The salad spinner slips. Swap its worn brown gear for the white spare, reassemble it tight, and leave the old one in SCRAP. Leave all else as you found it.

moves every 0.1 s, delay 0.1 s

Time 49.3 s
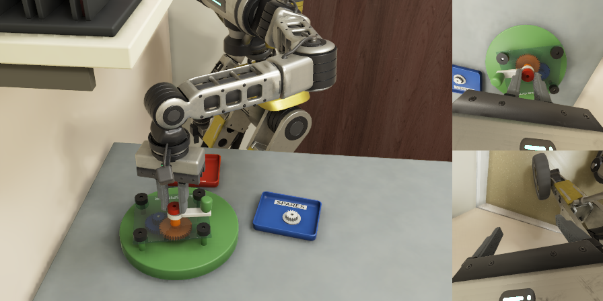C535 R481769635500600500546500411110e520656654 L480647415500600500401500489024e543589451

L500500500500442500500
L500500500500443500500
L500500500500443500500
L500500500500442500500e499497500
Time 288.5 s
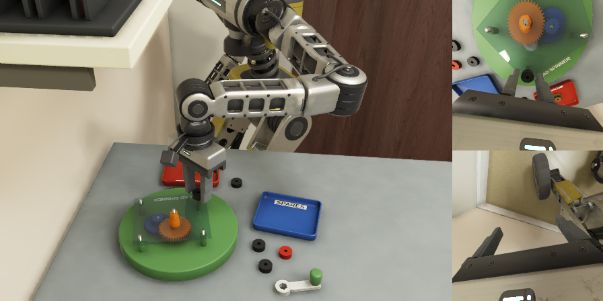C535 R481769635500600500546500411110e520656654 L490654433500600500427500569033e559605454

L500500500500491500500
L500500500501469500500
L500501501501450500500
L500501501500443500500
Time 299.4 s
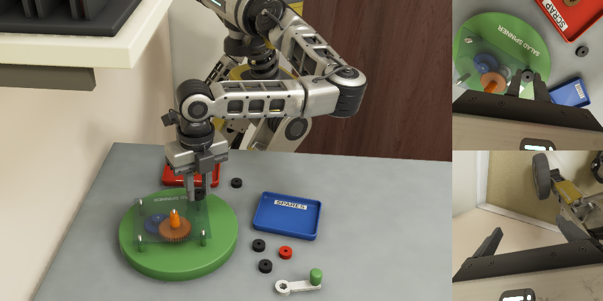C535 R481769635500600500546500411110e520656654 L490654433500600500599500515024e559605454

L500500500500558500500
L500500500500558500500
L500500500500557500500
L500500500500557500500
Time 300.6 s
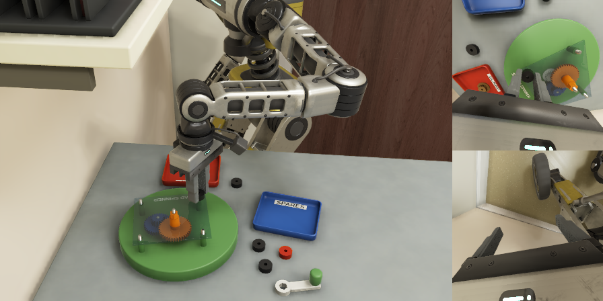C535 R481769635500600500546500411110e520656654 L490655433500600500422500438024e559605454

L500500500500558500500
L500500500500558500500
L500500500500557500500
L500500500500557500500
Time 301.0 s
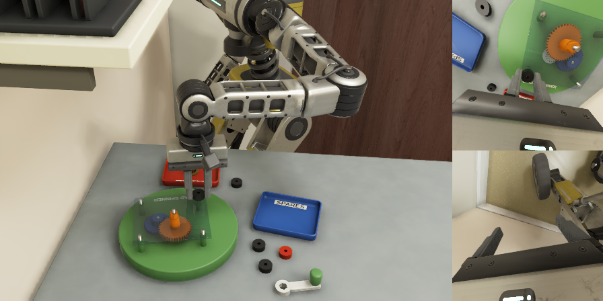C535 R481769635500600500546500411110e520656654 L490655433500600500400500509024e559605454

L500500500500558500500
L500500500500549500500
L500500500500526500500
hold
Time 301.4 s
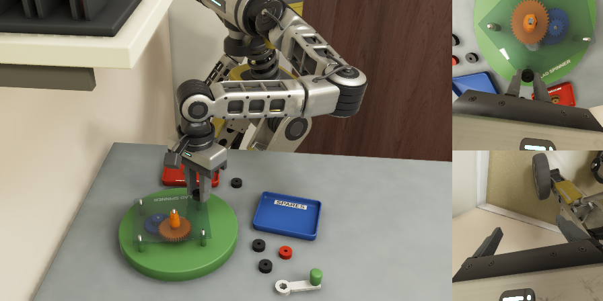C535 R481769635500600500546500411110e520656654 L490655433500600500427500569024e559605454

L500500500500501500500
hold
hold
L500500500500500500510
L500500500500500500509
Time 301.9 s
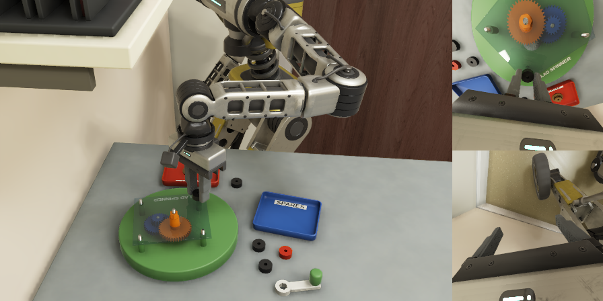C535 R481769635500600500546500411110e520656654 L490655433500600500428500569025e559605454

hold
hold
L500500500500491500500
L500500500500468500500
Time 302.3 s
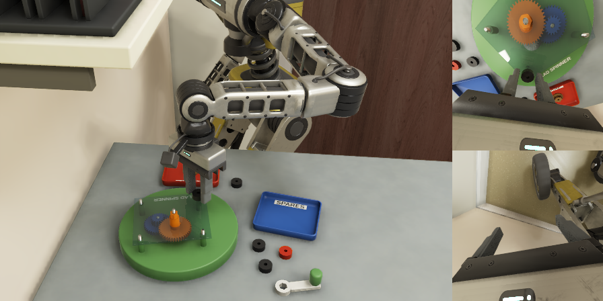C535 R481769635500600500546500411110e520656654 L490655433500600500424500565033e559605454

L500500500500450500500
L500500500500444500500
L500500500500443500500
L500500500500442500500
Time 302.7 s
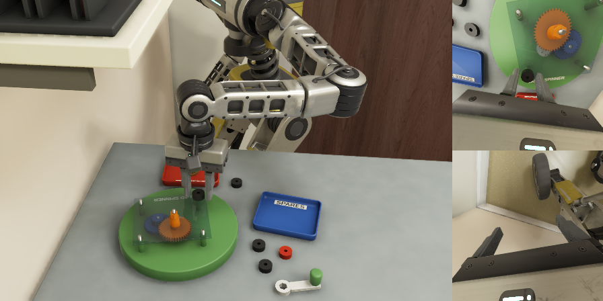C535 R481769635500600500546500411110e520656654 L490655433500600500400500501033e559606454

L500500500500442500500
L500500500500443500500
L500500500500443500500
L500500500500442500500
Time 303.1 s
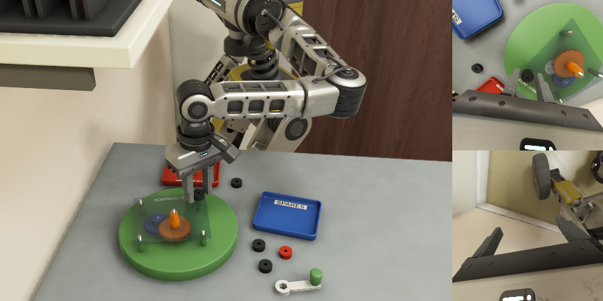C535 R481769635500600500546500411110e520656654 L490655433500600500435500424033e559606454

L500500500500442500500e502496500
L500500500500442500500
R500500500 L500499500500443500500
L500500500500443500500
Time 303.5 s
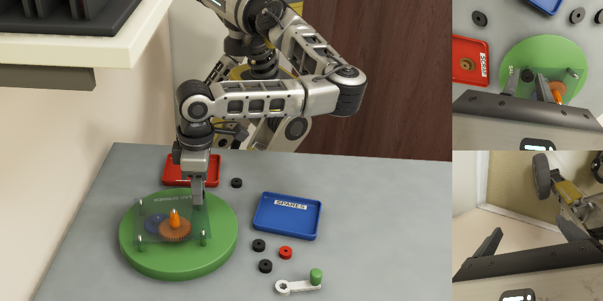C535 R481769635500600500546500411110e520656654 L490655433500600500517500401033e559605454

L500500500500442500500
L500500500500442500500
L500500500500443500500
L500500500500443500500
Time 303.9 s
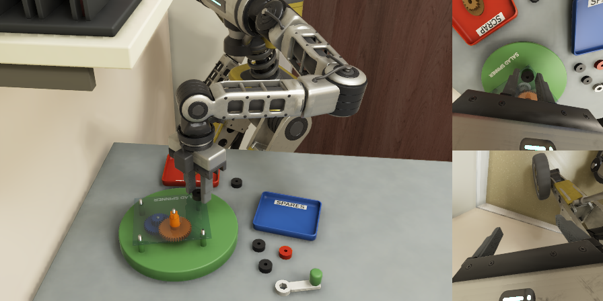C535 R481769635500600500546500411110e520656654 L490655433500600500586500449033e559605454

L500500500500442500500
L500500500500442500500
L500500500500443500500
L500500500500443499500
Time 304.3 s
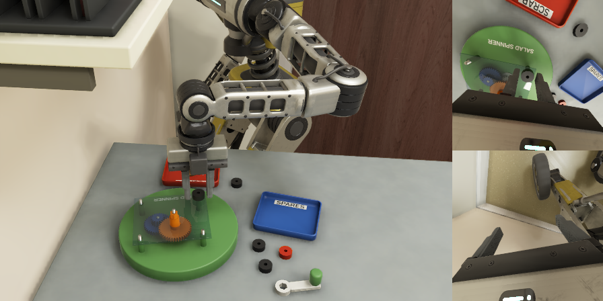C535 R481769635500600500546500411110e520656654 L490655433500600500594500533033e559605454

L500500500500442499500
L500500500500442500500
L500500500500452500500
L500500500500474500500
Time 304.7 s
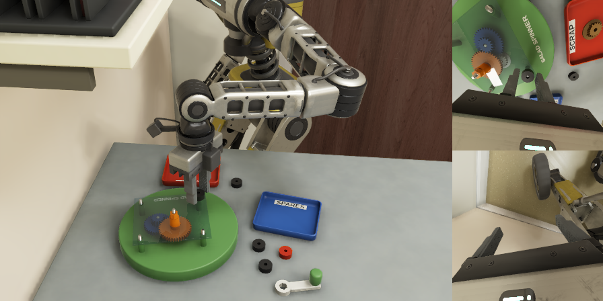C535 R481769635500600500546500411110e520656654 L490655433500600500537500593033e559605454

hold
hold
L500500500500500500467
hold
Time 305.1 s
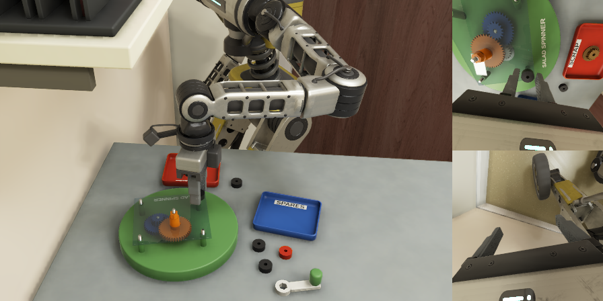C535 R481769635500600500546500411110e520656654 L490655433500600500523500597033e559606454

hold
hold
L500500500500502500500
L500500500500520500500
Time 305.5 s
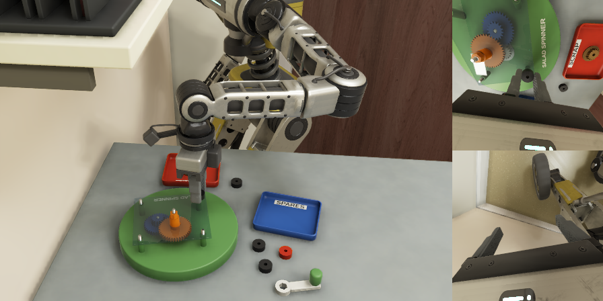C535 R481769635500600500546500411110e520656654 L490655433500600500524500597024e559606454

L500500500500542500500
L500500500500554500500
L500500500500557500500
L500500500500558500500
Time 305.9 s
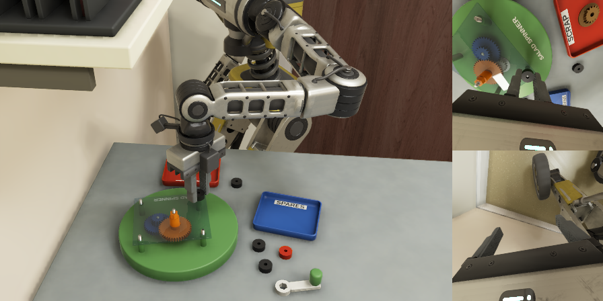C535 R481769635500600500546500411110e520656654 L490655433500600500583500556024e559606454

L500500500500558500500
L500500500500558500500
L500500500500558500500
L500500500500557500500
